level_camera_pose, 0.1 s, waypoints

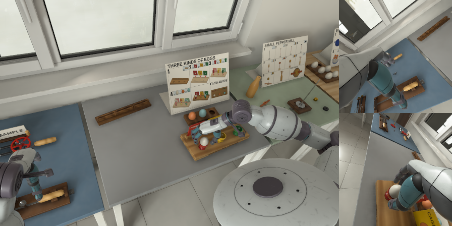R 275 933 651, 0 100 0, -100 0 6, 61, tips 21 17 153, 30 99 155, 6 98 155. L -371 761 347, 0 100 0, 41 0 -91, 119, tips 21 14 152, 30 -130 154, 6 -130 154. Base. Camera 1022, 8 75 66, 99 -10 0
R569733413500600500400500506061t500500500i500500500m500500500 L407690337500600500541500409119t500500500i500500500m500500500 B500500500

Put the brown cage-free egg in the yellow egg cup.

R569723413500600500400500506061
